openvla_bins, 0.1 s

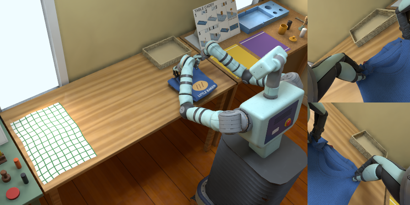R 272 -229 2142, -5 81 59, -66 -47 59, 0, tips 11 33 106, 15 46 106, 2 42 106. L 157 -159 2070, 15 67 72, 72 43 -54, 0, tips 12 -30 105, 16 -44 106, 3 -41 107. Base. Camera 1491, 6 -68 -73

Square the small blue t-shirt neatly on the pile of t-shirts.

127 127 128 126 130 126 1 128 128 128 128 128 128 128 128 128 127 127 128 126 130 127 0 128 128 128 128 128 128 128 128 128 128 128 128
